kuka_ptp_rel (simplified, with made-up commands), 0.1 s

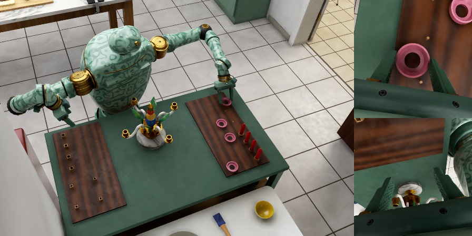R joints 119 100 -55 123 -110 152 82, 299 -391 241, 8 33 -94, -97 25 0, 70. L joints 90 88 -75 114 -116 70 -9, 534 420 44, 48 -15 -87, -30 -95 -1, 57. Torso joints 177. Base. Camera 1358 -664 1509, -47 41 -78, 62 79 4

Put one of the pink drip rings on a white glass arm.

L: PTP_REL {A1 0.03, A2 0.02, A3 0.08, A4 -0.01, A5 0.03, A6 0.11, A7 -0.08}
L: GRIP(46.8)
